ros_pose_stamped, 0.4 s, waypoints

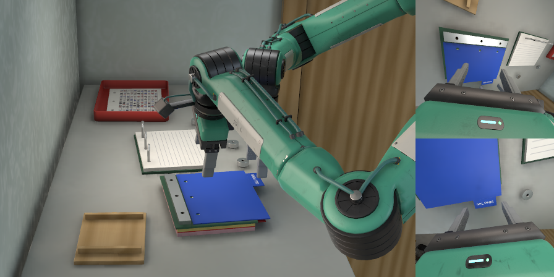R 470 -38 62, 0 0 -100, 22 -98 0, 78. L 576 70 126, 9 -38 -92, 21 -90 39, 75. Base. Camera 538 1274 668, 2 -92 -39, -100 -4 3
right_pose: {position: {x: 0.4698, y: -0.0383, z: 0.0623}, orientation: {x: 0.994, y: 0.111, z: 0.002, w: 0.001}}
right_gripper: {position: 0.0780}
left_pose: {position: {x: 0.5756, y: 0.0701, z: 0.1259}, orientation: {x: 0.973, y: 0.111, z: 0.023, w: 0.199}}
left_gripper: {position: 0.0750}
base: {forward: 0.0000, left: 0.0000, turn_left: 0.000}

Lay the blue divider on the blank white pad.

right_pose: {position: {x: 0.4684, y: -0.0395, z: 0.0287}, orientation: {x: 0.993, y: 0.115, z: -0.002, w: 0.004}}
left_pose: {position: {x: 0.5757, y: 0.0701, z: 0.1258}, orientation: {x: 0.973, y: 0.111, z: 0.023, w: 0.199}}
base: {forward: 0.0000, left: 0.0001, turn_left: 0.000}
